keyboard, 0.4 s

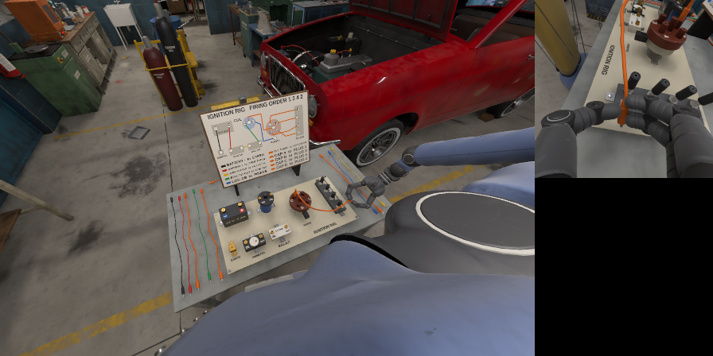R 431 818 480, -67 71 -22, -45 -15 88, 4, tips 0 -15 159, 15 10 160, -15 13 160. Base. Camera 1724, 0 79 61, 100 1 0

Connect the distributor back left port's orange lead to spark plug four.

> a34 r17 w61 k10 e2 j17 x4
